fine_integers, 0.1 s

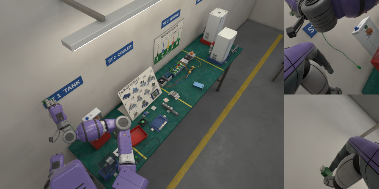R 603 -331 631, 93 -37 0, -7 -20 98, 4, tips 16 33 124, 16 59 125, 7 45 63, -10 43 56. L 431 -151 411, 35 -22 -91, -59 71 -39, 21, tips 15 -22 124, 15 -71 125, 6 -44 74, -10 -40 67. Base. Camera -129 2 1454, 28 -57 -78, -90 -44 -1
60319,-33065,63055,14890,7916,10854,386,1578,3341,12429,1567,5914,12535,667,4541,6256,-1036,4279,5573,43145,-15052,41107,-10036,26584,-4863,2122,1524,-2154,12416,1508,-7144,12535,604,-4409,7431,-991,-4020,6658,0,0,0

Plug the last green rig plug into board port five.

59015,-30249,67279,14883,7950,10834,0,1578,4080,12213,1668,5105,12329,663,4544,6249,-1037,4282,5566,43410,-15794,40174,-6582,26166,-3345,2146,1528,-2098,12433,1464,-7172,12545,597,-4407,7439,-993,-4020,6667,-7,-11,0
